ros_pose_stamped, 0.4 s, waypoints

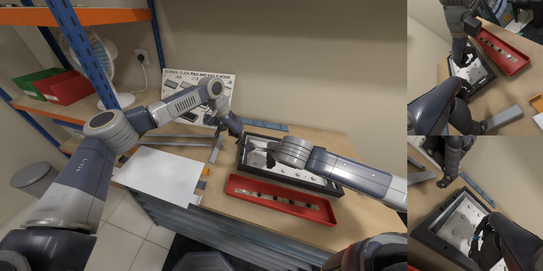R 444 -281 55, 2 -11 -99, 94 -35 6, 2, tips 17 35 105, 18 58 108, 6 44 66, -10 41 58, -21 41 53. L 526 -119 111, 19 11 -98, 29 94 16, 47, tips 15 -4 123, 15 -89 124, 6 -44 74, -10 -40 66, -21 -39 59. Base. Camera 117 -4 515, 73 -2 -68, -3 -100 0
right_pose: {position: {x: 0.4437, y: -0.2811, z: 0.0546}, orientation: {x: 0.821, y: 0.568, z: -0.024, w: 0.051}}
right_gripper: {position: 0.0016}
right_thumb: {thumb_x: 0.0173, thumb_y: 0.0347, thumb_z: 0.1053}
right_index: {index_x: 0.0183, index_y: 0.0584, index_z: 0.1078}
right_middle: {middle_x: 0.0064, middle_y: 0.0441, middle_z: 0.0659}
right_ring: {ring_x: -0.0096, ring_y: 0.0414, ring_z: 0.0585}
right_little: {little_x: -0.0211, little_y: 0.0407, little_z: 0.0529}
left_pose: {position: {x: 0.5256, y: -0.1188, z: 0.1110}, orientation: {x: 0.155, y: 0.982, z: 0.070, w: 0.084}}
left_gripper: {position: 0.0472}
left_thumb: {thumb_x: 0.0153, thumb_y: -0.0043, thumb_z: 0.1229}
left_index: {index_x: 0.0151, index_y: -0.0893, index_z: 0.1238}
left_middle: {middle_x: 0.0064, middle_y: -0.0437, middle_z: 0.0743}
left_ring: {ring_x: -0.0102, ring_y: -0.0398, ring_z: 0.0663}
left_little: {little_x: -0.0213, little_y: -0.0390, little_z: 0.0593}
base: {forward: 0.0000, left: 0.0000, turn_left: 0.000}

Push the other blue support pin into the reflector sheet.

right_pose: {position: {x: 0.4238, y: -0.2264, z: 0.0506}, orientation: {x: 0.816, y: 0.568, z: -0.068, w: 0.082}}
right_gripper: {position: 0.0000}
right_thumb: {thumb_x: 0.0176, thumb_y: 0.0374, thumb_z: 0.1040}
right_index: {index_x: 0.0193, index_y: 0.0555, index_z: 0.1064}
right_middle: {middle_x: 0.0063, middle_y: 0.0446, middle_z: 0.0661}
right_ring: {ring_x: -0.0097, ring_y: 0.0415, ring_z: 0.0583}
right_little: {little_x: -0.0207, little_y: 0.0407, little_z: 0.0527}
left_pose: {position: {x: 0.5263, y: -0.1156, z: 0.1114}, orientation: {x: 0.155, y: 0.982, z: 0.071, w: 0.084}}
left_gripper: {position: 0.0475}
left_thumb: {thumb_x: 0.0153, thumb_y: -0.0049, thumb_z: 0.1229}
left_index: {index_x: 0.0152, index_y: -0.0895, index_z: 0.1238}
left_middle: {middle_x: 0.0064, middle_y: -0.0437, middle_z: 0.0744}
left_ring: {ring_x: -0.0102, ring_y: -0.0399, ring_z: 0.0663}
left_little: {little_x: -0.0210, little_y: -0.0389, little_z: 0.0594}
